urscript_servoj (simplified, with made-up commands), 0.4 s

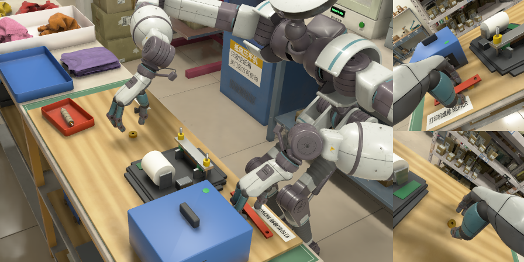R joints 140 46 -99 116 63 -77 77, 751 -112 919, -1 -1 -100, 100 -3 -1, 50, tips 22 23 154, 30 93 155, 6 93 154. L joints 109 87 -70 127 71 -61 45, 636 383 888, -1 -11 -99, -100 3 0, 38, tips 22 -29 153, 30 -87 155, 6 -87 155. Torso joints 277. Base. Camera 1303 1100 1815, -46 -68 -57, -84 54 3
right: servoj([2.4373, 0.7981, -1.7210, 2.0305, 1.1044, -1.3434, 1.3377])
right: rq_move(148)
right: set_thumb([0.022, 0.023, 0.154])
right: set_index([0.030, 0.093, 0.155])
right: set_middle([0.006, 0.093, 0.154])
left: servoj([1.9101, 1.5160, -1.2137, 2.2148, 1.2465, -1.0719, 0.7847])
left: rq_move(173)
left: set_thumb([0.022, -0.029, 0.153])
left: set_index([0.030, -0.087, 0.155])
left: set_middle([0.006, -0.087, 0.155])
set_torso([0.277])
set_base([0.000, 0.000, 0.0000])

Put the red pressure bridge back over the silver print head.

right: set_thumb([0.021, 0.023, 0.154])
left: servoj([1.9081, 1.5166, -1.2142, 2.2150, 1.2429, -1.0676, 0.7865])
left: rq_move(209)
left: set_thumb([0.023, -0.046, 0.153])
left: set_index([0.031, -0.076, 0.156])
left: set_middle([0.006, -0.074, 0.156])
